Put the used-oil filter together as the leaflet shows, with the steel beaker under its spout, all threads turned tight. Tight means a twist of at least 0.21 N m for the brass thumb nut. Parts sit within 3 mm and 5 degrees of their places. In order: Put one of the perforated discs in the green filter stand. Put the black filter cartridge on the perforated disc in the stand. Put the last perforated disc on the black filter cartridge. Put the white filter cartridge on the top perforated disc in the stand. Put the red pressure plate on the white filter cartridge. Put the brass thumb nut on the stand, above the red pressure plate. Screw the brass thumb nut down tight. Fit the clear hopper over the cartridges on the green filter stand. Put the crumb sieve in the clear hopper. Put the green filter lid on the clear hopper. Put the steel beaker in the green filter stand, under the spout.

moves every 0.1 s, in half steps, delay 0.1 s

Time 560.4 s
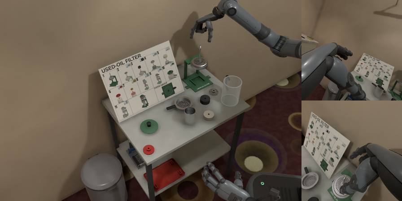C545 R550736592485591461414508551051t517501624i528593625m506544574r487540567e650741577 L552745403492531595593537496096t517513622i529394623m506393625r482393621e663736342

R468544418506474501500t500502500i500501500r500500501
R481558418506472501500t500509500i499492500m500500499r500500499
R495568421506470501500t500514500i499486500m500500497r500500497
R511574430506470501500t500499500i500501500m500500501r500499500
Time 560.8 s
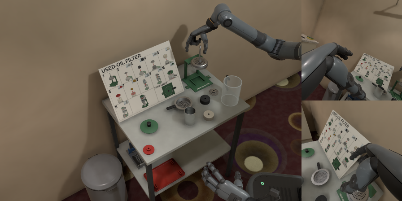C545 R544745575493592463406506534046t517505624i528591625m506544574r487540567e647745573 L552745403492531595593537496096t517513622i529394623m506393625r482393621e663736342

R524578439506470502500i501503499r500500501
R534582452506470502500m500500502
R540586463504472502500
R537588475504474502500
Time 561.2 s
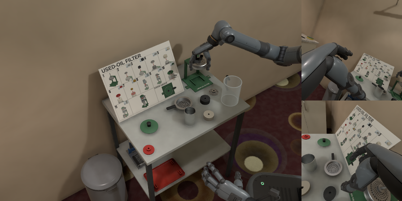C545 R549762561500594467401504511045t517505624i527589625m506543575r487540566e655752569 L552745403492531595593537496096t517513622i529394623m506393625r482393621e663736342

R531590483504476502500
R521576492502486501500
R510554498
R503530499
